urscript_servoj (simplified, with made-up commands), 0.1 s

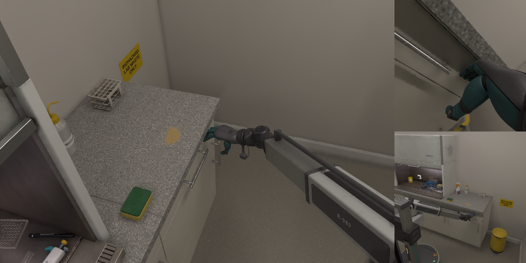R joints 53 67 242 81 -41 -100, 650 -541 22, 50 -8 -86, 86 -11 50, 81, tips 15 -2 122, 21 93 122, 4 96 123, -13 98 119, -28 96 101. Torso joints 642. Camera 347 339 1015, 28 -66 -70, -94 -34 -6
servoj([0.9182, 1.1705, 0.242, 1.4128, -0.7169, -1.7431])
rq_move(33)
set_thumb([0.015, -0.002, 0.122])
set_index([0.021, 0.093, 0.122])
set_middle([0.004, 0.096, 0.123])
set_ring([-0.013, 0.098, 0.119])
set_little([-0.028, 0.096, 0.101])
set_torso([0.642])

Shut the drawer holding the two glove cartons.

servoj([0.9355, 1.1674, 0.234, 1.4065, -0.7328, -1.7471])
rq_move(0)
set_thumb([0.015, -0.007, 0.122])
set_index([0.021, 0.103, 0.119])
set_middle([0.003, 0.105, 0.122])
set_ring([-0.013, 0.102, 0.119])
set_little([-0.028, 0.100, 0.099])
